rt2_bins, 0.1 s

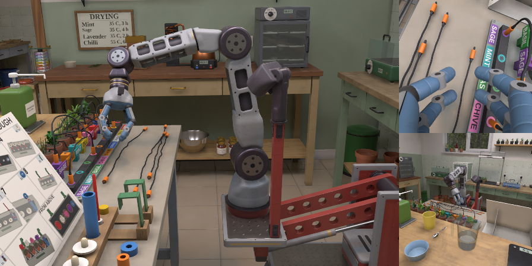R 737 190 918, 2 55 -83, 94 28 21, 25, tips 18 -21 146, 18 20 146, -18 20 147, -18 -21 147. Base. Camera 437 1382 1295, 3 -95 -30, -100 -2 -2

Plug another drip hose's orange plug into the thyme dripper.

0 130 142 117 141 140 116 204 128 128 128 128 128 128 128 128 128 128 128 128 128 128 128
